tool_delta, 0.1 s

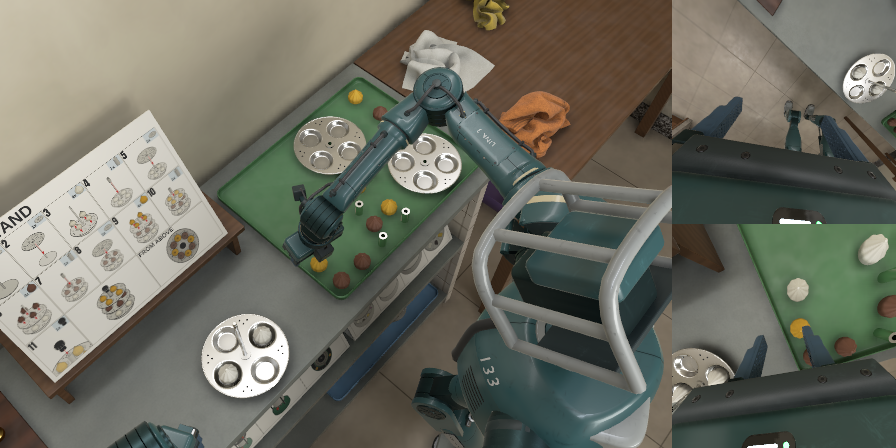R -65 1203 657, -16 97 19, 79 2 61, 50. L -225 988 164, 0 100 0, 28 0 96, 110. Base. Camera 1292, -1 86 52, 100 1 0

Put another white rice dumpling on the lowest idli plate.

R532526517499500498500 L500500501500500500500
